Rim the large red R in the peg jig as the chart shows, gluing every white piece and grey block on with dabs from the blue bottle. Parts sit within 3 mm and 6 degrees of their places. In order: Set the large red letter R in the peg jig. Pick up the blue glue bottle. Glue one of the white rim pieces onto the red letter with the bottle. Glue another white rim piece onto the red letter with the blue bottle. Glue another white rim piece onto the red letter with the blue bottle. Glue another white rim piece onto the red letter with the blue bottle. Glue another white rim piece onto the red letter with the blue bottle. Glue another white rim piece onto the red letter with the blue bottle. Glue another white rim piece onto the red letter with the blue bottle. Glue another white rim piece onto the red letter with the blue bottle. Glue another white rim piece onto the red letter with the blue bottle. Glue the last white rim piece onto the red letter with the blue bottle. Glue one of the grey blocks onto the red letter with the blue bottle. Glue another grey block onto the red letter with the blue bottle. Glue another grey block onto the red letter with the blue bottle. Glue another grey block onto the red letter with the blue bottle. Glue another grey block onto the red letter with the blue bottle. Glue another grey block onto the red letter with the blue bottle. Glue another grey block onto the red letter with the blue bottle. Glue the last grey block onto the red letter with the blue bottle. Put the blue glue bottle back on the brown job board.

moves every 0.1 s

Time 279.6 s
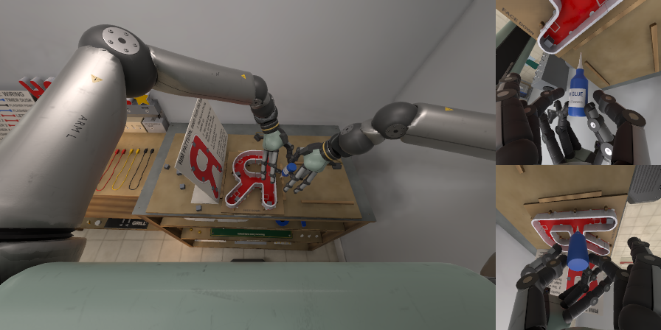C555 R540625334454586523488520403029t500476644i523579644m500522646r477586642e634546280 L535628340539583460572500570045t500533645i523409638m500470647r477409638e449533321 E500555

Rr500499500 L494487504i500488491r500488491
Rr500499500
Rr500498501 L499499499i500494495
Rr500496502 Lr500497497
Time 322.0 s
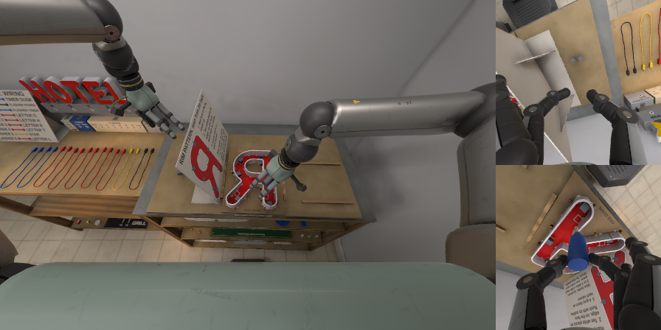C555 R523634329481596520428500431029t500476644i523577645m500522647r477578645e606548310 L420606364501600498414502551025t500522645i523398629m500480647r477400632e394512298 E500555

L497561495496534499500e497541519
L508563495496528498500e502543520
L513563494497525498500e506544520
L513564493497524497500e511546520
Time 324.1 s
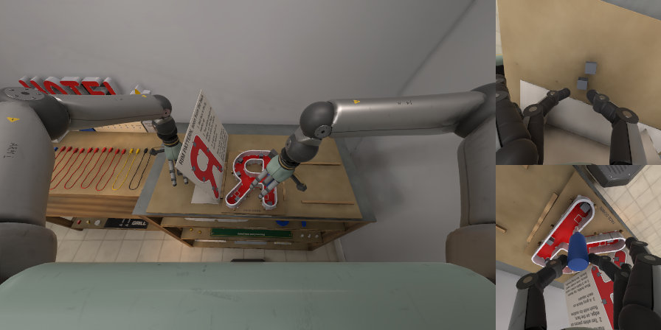C555 R523634329481596520428500431029t500476644i523577645m500522647r477578645e606548309 L426663360503599484481516597025t500522645i523398629m500480647r477400632e400552312 E500555

R500521497 L500512499
R500525498 L501517499
R500522498 L501518500
R501516498 L501516499
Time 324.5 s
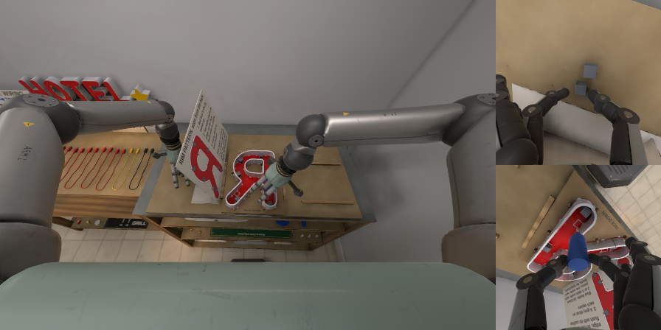C555 R523644329481596520428500431029t500476644i523577645m500522647r477578645e605554310 L427670360503599484481516597028t500524645i523398629m500478647r477400632e402557313 E500555

R500507498 L501511499501499500500
R500493498
R500482499 L500500499
R500485499 L500499499
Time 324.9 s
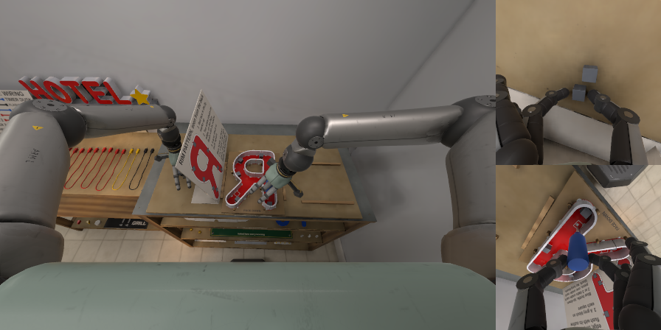C555 R523643329481596520428500431029t500476644i523577645m500522647r477578645e606554310 L427673360503599485480516597029t500524645i523398629m500478647r477400632e402559313 E500555

R501494499
hold
hold
R500489499 Lt500499500m500502500r500497497
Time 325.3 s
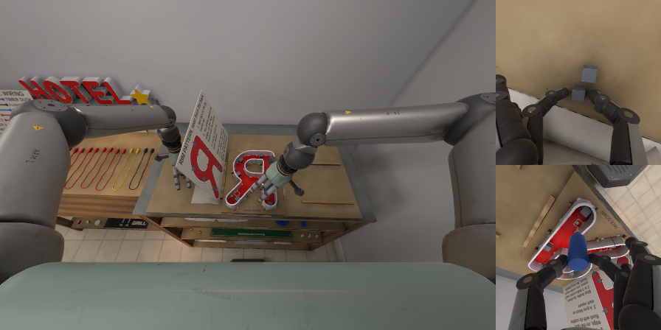C555 R523641329481596520428500431029t500476644i523577645m500522647r477578645e606553309 L427674360503599485481516597029t500524645i523398629m500478647r477400632e403559313 E500555

R502477498 Lt500495500m500506500
R512470497500498500500e513478491
R525469496500496500500e525479481 Lt500495500m500506500
R541479494500495500500e537489469 Lt500495500m500506500
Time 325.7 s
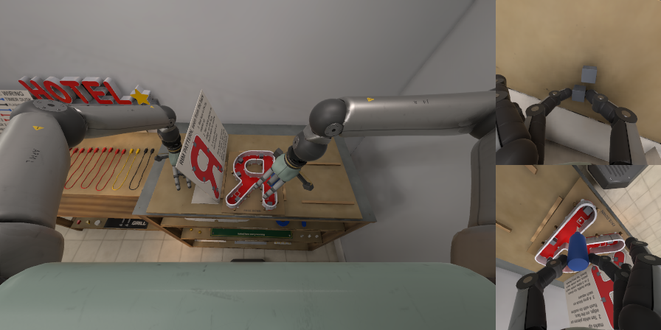C555 R529630328481596519430500429029t500476644i523577645m500522647r477578645e612545305 L427674360503599485481516597019t500520645i523398629m500483647r477401633e403559313 E500555

R552493492499493500500 Lt500498500m500506500
R556500492499492500500 Lt500500499i500501501m500502499r500497497
R552502492500493499500 Lt500500499i500502502r500497498
R540502494500495499500
